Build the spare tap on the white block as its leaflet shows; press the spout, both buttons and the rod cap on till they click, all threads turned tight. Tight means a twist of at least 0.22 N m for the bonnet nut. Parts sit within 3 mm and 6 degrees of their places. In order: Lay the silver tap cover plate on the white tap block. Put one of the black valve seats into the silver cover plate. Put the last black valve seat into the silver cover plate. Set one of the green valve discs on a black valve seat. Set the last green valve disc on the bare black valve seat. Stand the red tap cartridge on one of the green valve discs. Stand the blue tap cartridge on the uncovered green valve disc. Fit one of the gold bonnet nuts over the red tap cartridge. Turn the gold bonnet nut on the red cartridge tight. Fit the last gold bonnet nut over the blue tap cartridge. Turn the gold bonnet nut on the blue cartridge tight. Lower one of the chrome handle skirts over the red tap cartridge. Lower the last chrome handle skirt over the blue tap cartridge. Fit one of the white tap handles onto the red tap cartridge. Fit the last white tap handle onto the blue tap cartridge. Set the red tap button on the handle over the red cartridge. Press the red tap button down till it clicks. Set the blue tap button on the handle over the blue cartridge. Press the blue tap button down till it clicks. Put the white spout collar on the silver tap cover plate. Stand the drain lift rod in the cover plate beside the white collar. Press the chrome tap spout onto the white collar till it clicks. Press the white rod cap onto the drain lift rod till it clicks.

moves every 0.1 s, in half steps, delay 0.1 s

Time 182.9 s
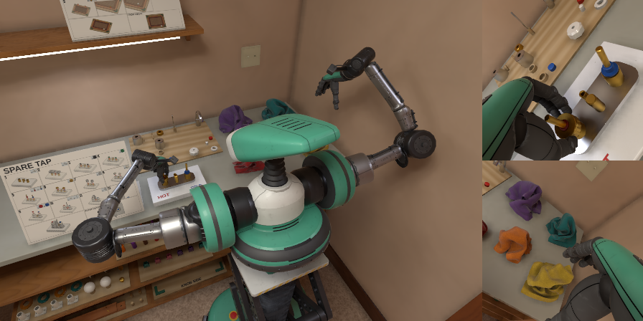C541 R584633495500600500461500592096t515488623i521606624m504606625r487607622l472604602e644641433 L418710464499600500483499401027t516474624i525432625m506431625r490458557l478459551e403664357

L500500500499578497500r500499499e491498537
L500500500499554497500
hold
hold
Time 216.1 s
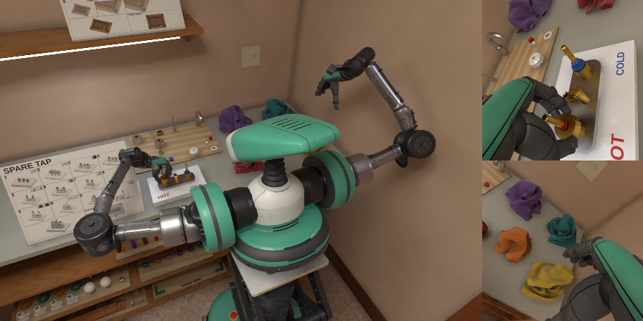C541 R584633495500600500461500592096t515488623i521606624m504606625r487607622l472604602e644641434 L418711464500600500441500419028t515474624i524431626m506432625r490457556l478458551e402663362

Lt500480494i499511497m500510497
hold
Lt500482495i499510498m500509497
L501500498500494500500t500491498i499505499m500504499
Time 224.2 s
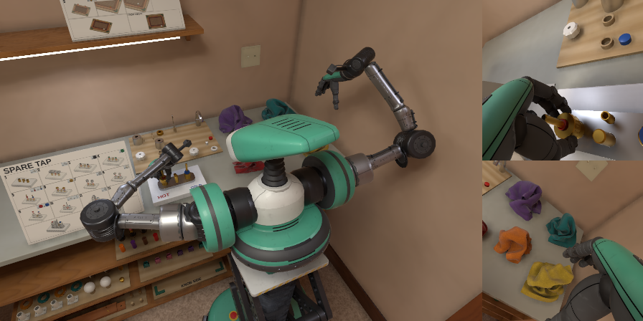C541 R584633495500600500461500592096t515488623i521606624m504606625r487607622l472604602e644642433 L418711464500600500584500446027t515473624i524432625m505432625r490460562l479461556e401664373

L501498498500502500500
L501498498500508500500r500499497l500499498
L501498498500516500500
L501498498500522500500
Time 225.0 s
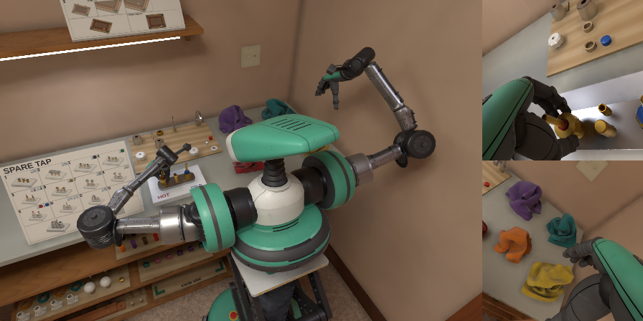C541 R584633495500600500461500592096t515488623i521606624m504606625r487607622l472604602e644641433 L418711464499600500567500426026t517473624i523431625m504433625r490459556l478459551e401664366

L500500500501536498500
L501500498500536500500
L501500498500534500500t499464485m501517493
L500500500500534500500
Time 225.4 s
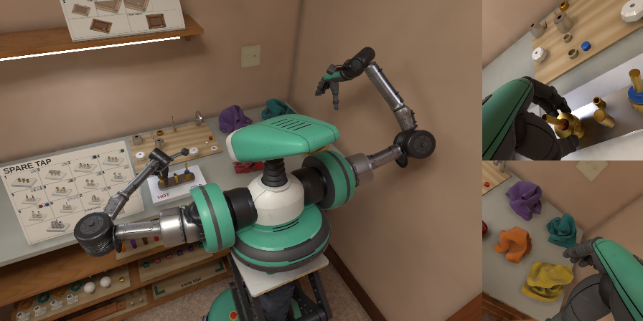C541 R584633495500600500461500592096t515488623i521606624m504606625r487607622l472604602e644642433 L418711464500600500547500412026t517473624i523431625m504433625r490457556l478458550e402664360

L500500500500536500500
L501500498500536500500
L500500500501534498500
L500500500499526497500t498464485
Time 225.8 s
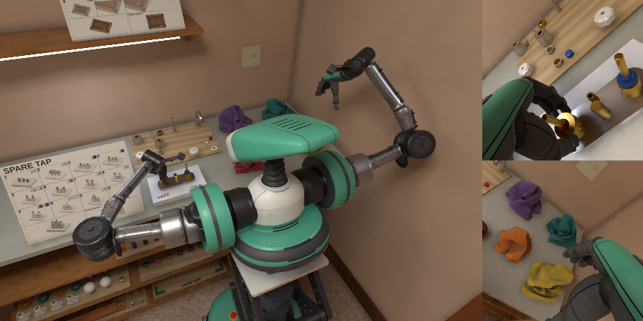C541 R584633495500600500461500592096t515488623i521606624m504606625r487607622l472604602e644642433 L418711464500600500528500404026t518473624i523431625m504433625r490457556l478458550e403664357

L501500498500518500500
L503500499500514500500
L503500499500512500500t496464484
L501500498500514500500
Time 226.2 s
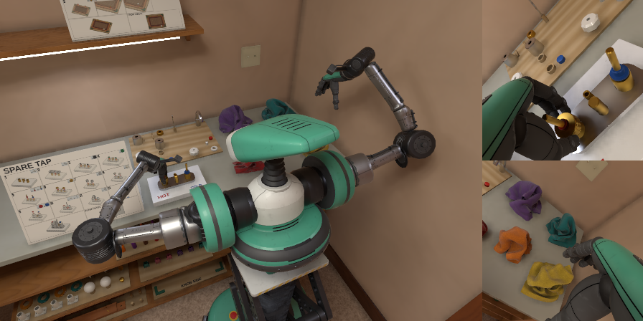C541 R584633495500600500461500592096t515488623i521606624m504606625r487607622l472604602e644642433 L418711464500600500515500401026t518474624i523431625m504433625r490457556l478458550e403664356

L501500498500514500500
L500498500500498500500
L500498500500492500500t495464484m502517493
hold
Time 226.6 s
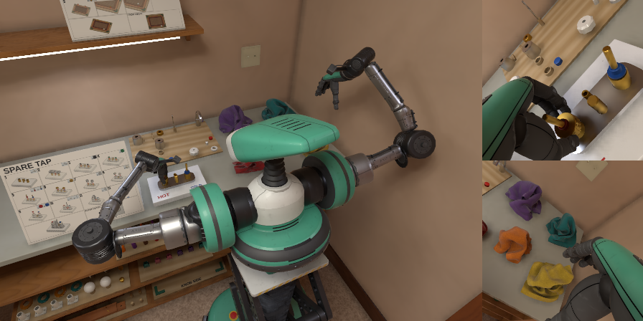C541 R584633495500600500461500592096t515488623i521606624m504606625r487607622l472604602e644642433 L418711464500600500514500401026t517474624i523431625m504433625r490457556l478458550e403664356

hold
hold
Lt496474491i498515496m500512496
L503496499t498492498i500504499m500504499
L503492499t500501500i500499500m500499500
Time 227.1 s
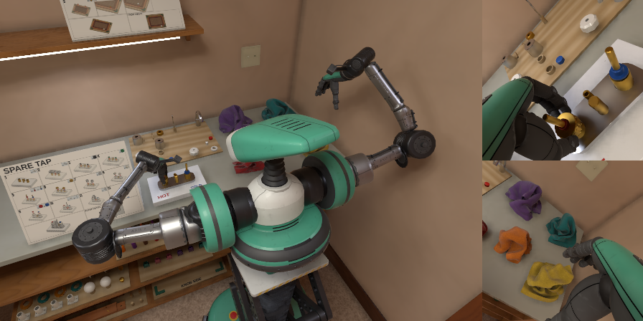C541 R584633495500600500461500592096t515488623i521606624m504606625r487607622l472604602e644642433 L418711464500600500515500401028t517474624i524431626m506432626r490457556l478458550e403664356

L503486499t500501500i500499500
L503472499t500502500i500499500m500498500
L501456498t500502500i500498500
L500440500t499506500i500494500m500495500r500501502l500501501
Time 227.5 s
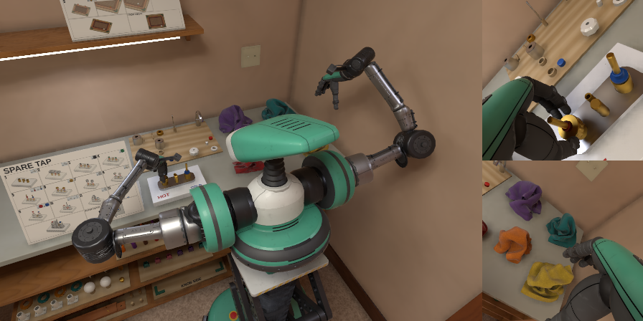C541 R584633495500600500461500592096t515488623i521606624m504606625r487607622l472604602e644641433 L418707464500600501514501401032t518476624i524429626m506430626r490457556l478458550e403664356

L499432502t498507500m500494500r500502504l500501503
L500432500t498505500i500497500l501502506
L500440500r500501506l500501504
L500456500t499500500l500501502
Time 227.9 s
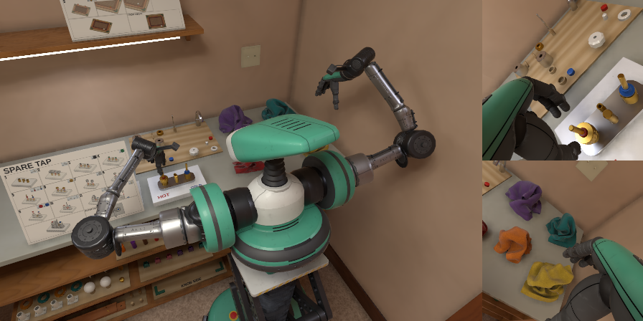C541 R584633495500600500461500592096t515488623i521606624m504606625r487607622l472604602e644641433 L418693464500600501514501401044t516483624i524424626m506424626r490459560l478460555e403662358

L500472500r500500504l500500502
L500486500m501500499r500500502
Lr500500502
Lr500500502l500500502
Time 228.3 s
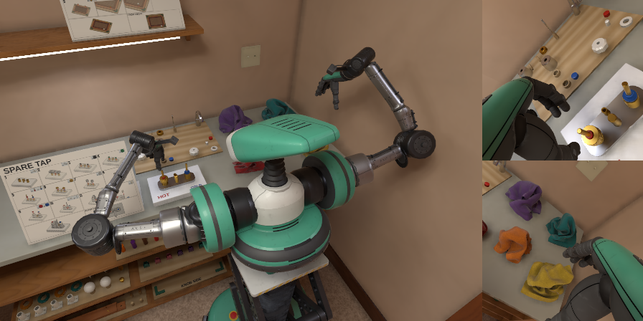C541 R584633495500600500461500592096t515488623i521606624m504606625r487607622l472604602e644642433 L418689464500600500514500401043t515482624i524424626m506424625r490459564l478460557e403662359

hold
hold
Ll501500501 B501500494
B502501483
Ll501501501 B504501469
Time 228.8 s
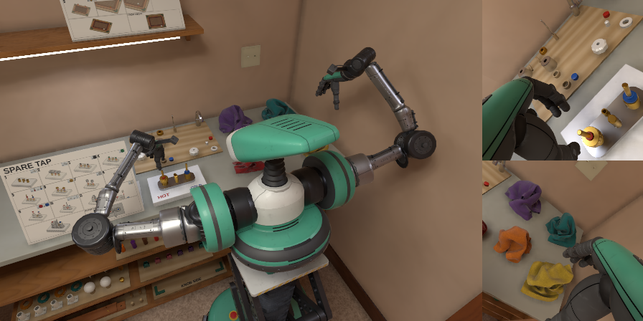C541 R585633494500600500462500592096t515488623i521606624m504606625r487607622l472604602e644642433 L419689465500600501513501401043t515482624i524424626m507424625r490459566l478460559e402662359

B506502457
B508502446
B509502437
B510502429
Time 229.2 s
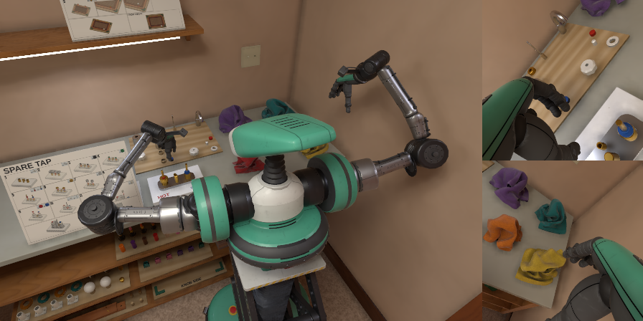C541 R600633487500600500476500597096t515488623i521606624m504606625r487607622l472604602e649642417 L431689484500600500498500400043t515482624i524424626m507424625r490459566l479461560e399662383

B511503423
B511503419
B512503418
B512502419
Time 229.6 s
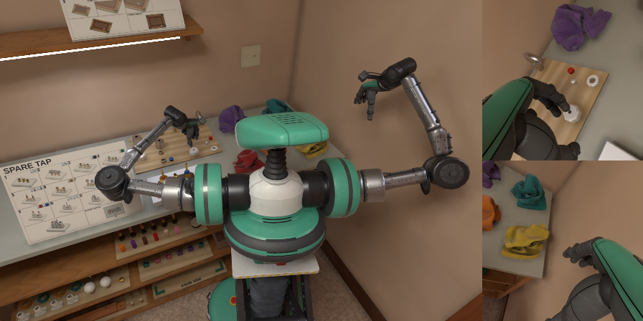C541 R619633473500600500498500600096t515488623i521606624m504606625r487607622l472604602e651642394 L453689507500600500476500403043t515482624i524424626m507424625r490459566l479461560e399662416

B511503421
B510502426
B509502433
B508502442
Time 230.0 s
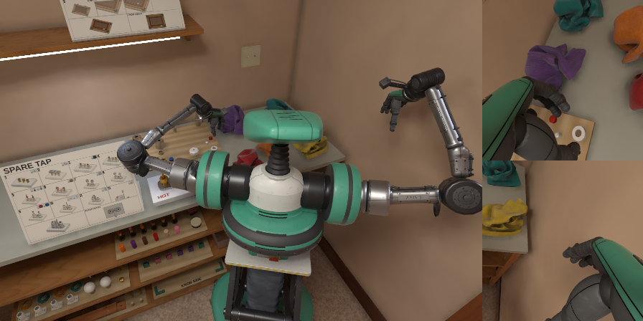C541 R634633456500600500519500598096t515488623i521606624m504606625r487607622l472604602e649642372 L479689525500600500456500410043t515482624i524424626m507424625r490459566l479461560e407662446

B507502452
B505502463
B503501476
B501501489
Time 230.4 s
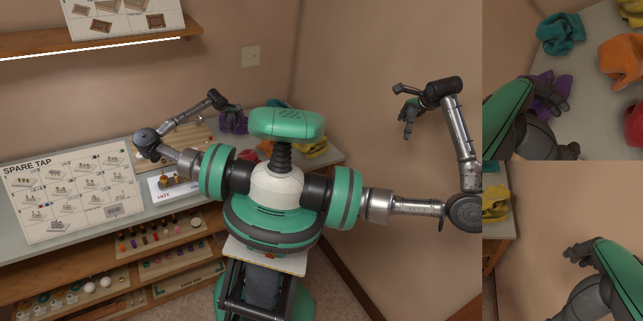C541 R640634446500600500530500595096t515488623i521606624m504606625r487607622l472604602e645642361 L494689531500600500446500416043t515482624i524424626m507424625r490459566l479461560e414662462

hold
hold
hold
hold
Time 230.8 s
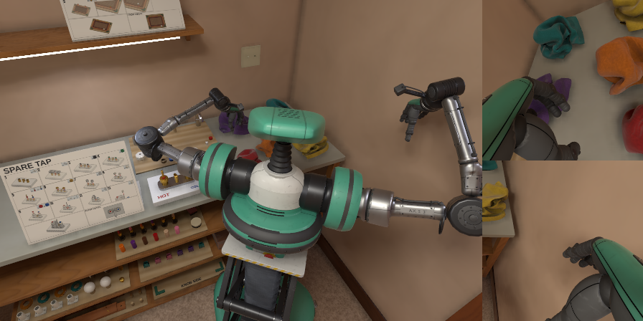C541 R640633446500600500531500595096t515488623i521606624m504606625r487607622l472604602e645642360 L494689531500600500446500416043t515482624i524424626m507424625r490459566l479461560e414662462

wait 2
E501500
E514499
E540497
E574495
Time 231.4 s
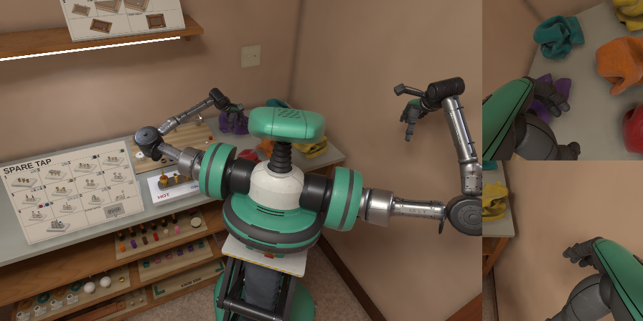C541 R640633446500600500531500595096t515488623i521606624m504606625r487607622l472604602e645642360 L494689531500600500446500416043t515482624i524424626m507424625r490459566l479461560e414662462

E608493
E634492
E649491
E652491
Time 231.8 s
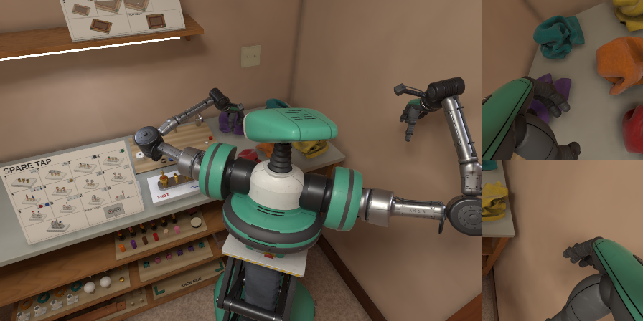C541 R640633446500600500531500595096t515488623i521606624m504606625r487607622l472604602e645641360 L494689531500600500446500416043t515482624i524424626m507424625r490459566l479461560e414662462

E641491
E618493
E585495
hold
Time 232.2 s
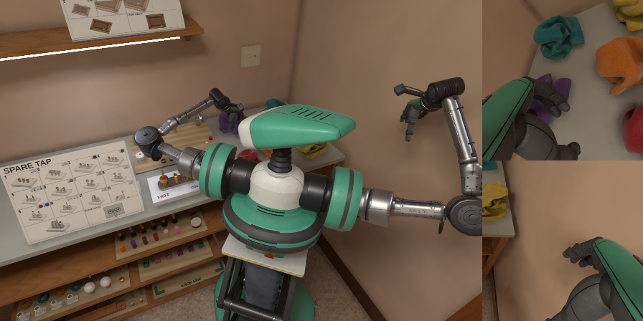C541 R640633446500600500531500595096t515488623i521606624m504606625r487607622l472604602e645642360 L494689531500600500446500416043t515482624i524424626m507424625r490459566l479461560e414662462

hold
hold
hold
hold
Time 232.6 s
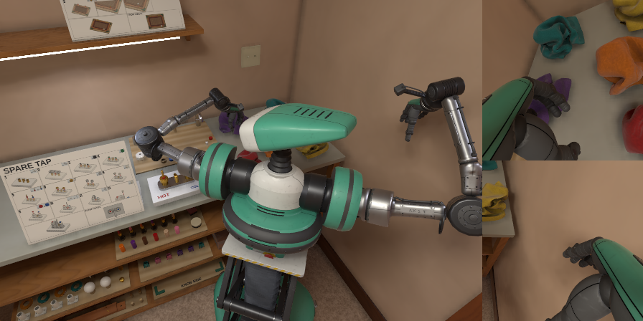C541 R640633446500600500531500595096t515488623i521606624m504606625r487607622l472604602e645642360 L494689531500600500446500416043t515482624i524424626m507424625r490459566l479461560e414662462

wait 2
L500494500500498500500t500502500i500498499m500498500
L497488499500496500500
L483486500500492500500i500498500
L464490498500488500500
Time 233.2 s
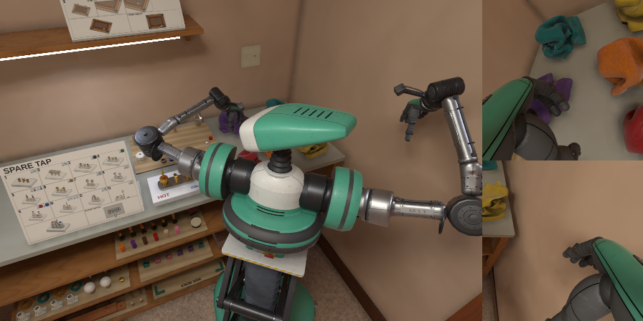C541 R640633446500600500531500595096t515488623i521606624m504606625r487607622l472604602e645642360 L493687531500600500448500414047t515484624i524422625m507422625r490459566l479461560e414662462

L446498495500482500500
L429508495500478500500
L412514495500472500500
L399518494500468500500
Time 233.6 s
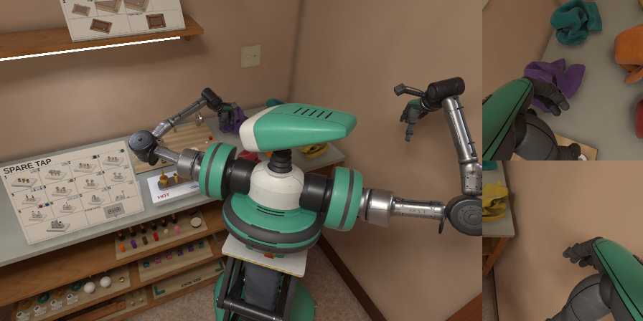C541 R640633446500600500531500595096t515488623i521606624m504606625r487607622l472604602e645642360 L479688531500600501462501408047t515484624i524422626m507422625r490459566l479461560e409662452

L391520492500466500500
L386522493498464501500
L385522494498464501500e486506430
L384522497498464501500e491506436
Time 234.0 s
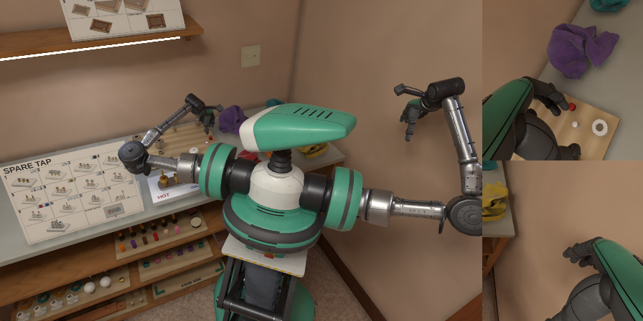C541 R640633446500600500531500595096t515488623i521606624m504606625r487607622l472604602e645642360 L459692530500600500483500401047t515484624i524422626m507422625r490459566l479461560e406662440

L385524505500464500500e494506448
L386526514500464500500e499500470
L392528530501464502500e500500493
L397532544499462503500
